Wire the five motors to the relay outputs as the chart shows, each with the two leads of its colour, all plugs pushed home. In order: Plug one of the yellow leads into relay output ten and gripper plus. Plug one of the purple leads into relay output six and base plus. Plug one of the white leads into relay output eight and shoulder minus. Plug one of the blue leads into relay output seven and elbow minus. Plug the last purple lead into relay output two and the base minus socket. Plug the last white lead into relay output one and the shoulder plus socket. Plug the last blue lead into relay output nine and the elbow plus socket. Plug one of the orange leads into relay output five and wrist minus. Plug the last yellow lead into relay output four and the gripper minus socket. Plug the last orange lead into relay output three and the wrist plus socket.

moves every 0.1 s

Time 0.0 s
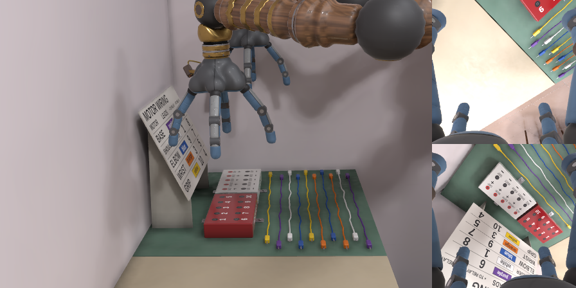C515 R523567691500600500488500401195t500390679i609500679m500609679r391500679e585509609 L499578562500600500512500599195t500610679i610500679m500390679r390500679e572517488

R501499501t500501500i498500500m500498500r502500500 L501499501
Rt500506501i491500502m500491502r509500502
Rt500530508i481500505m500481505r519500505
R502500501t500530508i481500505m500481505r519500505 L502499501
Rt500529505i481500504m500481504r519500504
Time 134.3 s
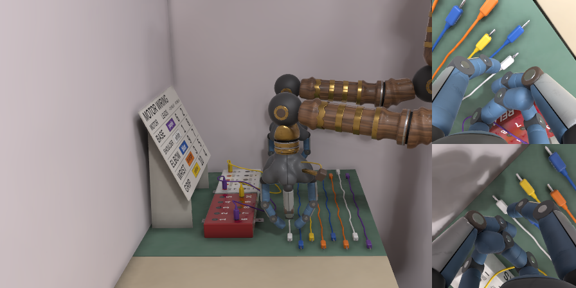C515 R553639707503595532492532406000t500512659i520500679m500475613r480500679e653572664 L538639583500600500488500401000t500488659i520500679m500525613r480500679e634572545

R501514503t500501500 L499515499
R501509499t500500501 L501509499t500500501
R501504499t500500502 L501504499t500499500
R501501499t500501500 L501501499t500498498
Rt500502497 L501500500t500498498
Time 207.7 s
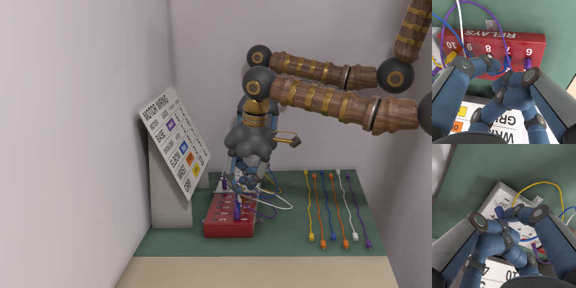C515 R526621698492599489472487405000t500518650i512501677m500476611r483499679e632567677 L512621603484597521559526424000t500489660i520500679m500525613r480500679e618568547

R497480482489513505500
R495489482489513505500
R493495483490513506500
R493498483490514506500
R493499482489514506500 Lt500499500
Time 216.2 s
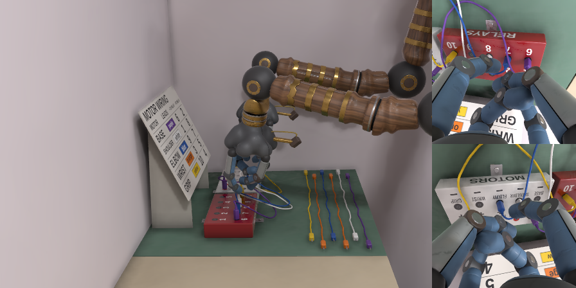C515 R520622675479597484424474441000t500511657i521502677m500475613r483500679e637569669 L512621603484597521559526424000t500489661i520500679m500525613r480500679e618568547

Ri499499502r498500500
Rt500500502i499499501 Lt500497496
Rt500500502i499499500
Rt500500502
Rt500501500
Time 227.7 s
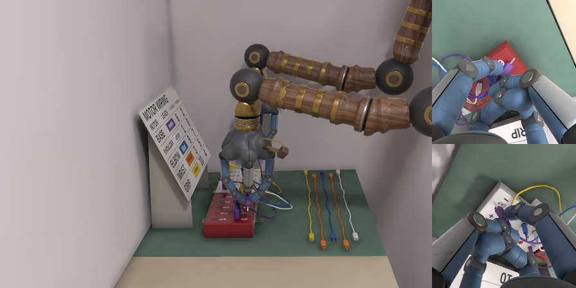C515 R526620697495600494478493403000t500517651i514500678m500476612r487500678e628566671 L512623589496599510501510401000t500483652i515500679m500524612r488500678e613567547

R496475471490513504500 L502472513511486502500
R492489469489513505500 L495481513511487502500
R490498467489514506500 L489490512511487502500
R489500466490515506500 L486495512511486503500
R489500465490515506500 L485498512511486503500
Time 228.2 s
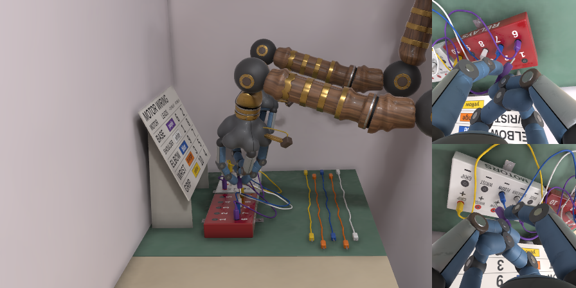C515 R520613677480595478453471417000t500517650i514500678m500476612r487500678e633568668 L507613597484595529528532410000t500483652i515500679m500524612r488500678e616568547

R490500464489514506500 L484499512512487503500
R490500464489514506500 L483500512512487503500
R490500465490514507500 L483501512511486503500
R491501466490515507500 L484503512511486504500
R491505467490514507500 L486506510510487504500
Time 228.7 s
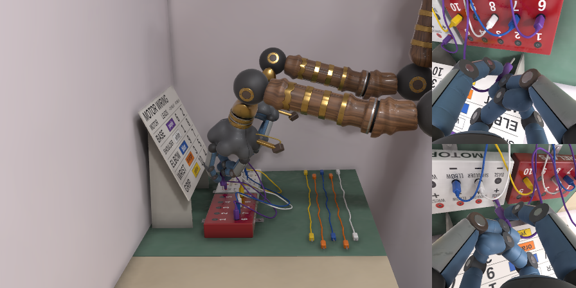C515 R514613657463587468437451440000t500518650i514500678m500476612r487500678e641570664 L497614605470586542547551428000t500483653i515500679m500524612r488500678e617568547

R493518475492510505500 L490518508507491503500
R496530483495506503500 L494531506504495502500
R498532492497503502500 L497532503
R500526498499501502500 L500525501501499501500
R502515500 L502513500
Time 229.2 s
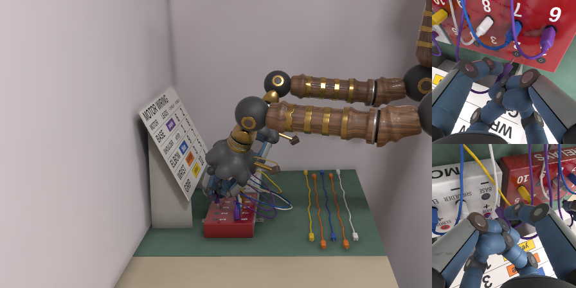C515 R512627651457583465435445449000t500517650i514500678m500476612r487500678e646571663 L493628607466583544551556435000t500483652i515500679m500524612r488500678e618568547

L502504499
hold
hold
R503503505 L500502500
R505506508 L500504500
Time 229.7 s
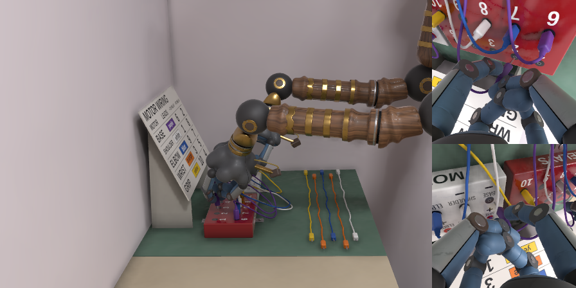C515 R513629652456583466435444449000t500518650i514500678m500476612r487501678e647571663 L493629607465583544551556435000t500483653i515500679m500524612r488500678e618568547

R503505506 L499504500
R499502502 L498503501
R498501500 L498501501
R498501499 L498501501
R498501499 L499501501
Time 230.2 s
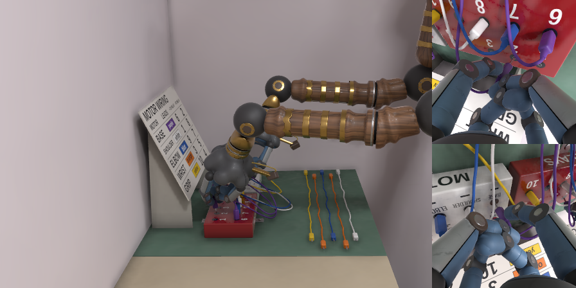C515 R512630653456583466435444449000t500517650i514500678m500476612r487500678e647571663 L492631607465583544551556435000t500483652i515500679m500524612r488500678e617568547

R499501500 L500501500
R504501502 L503501495
R508501504501500499500 L506501492499500499500
R506501502504500495500 L505500494495500496500
R501500500507500491500 L501500499491500493500
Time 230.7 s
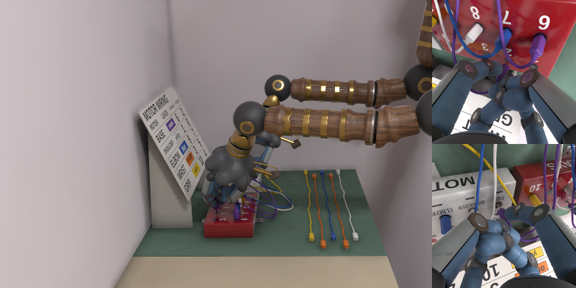C515 R513631654459585468433448447000t500517650i514501678m500476612r487503678e646571663 L493631605468585541552553433000t500482652i516499679m500524612r488499678e617568547

R498500499508500488500 L499499502489500491500
R498500499509501487500 L498499502488500491500
R499499498509501488500 L499499503488500491500
R500499498509500489500 L500499502488500492500
R500502499506500493500 L501501500492500495500
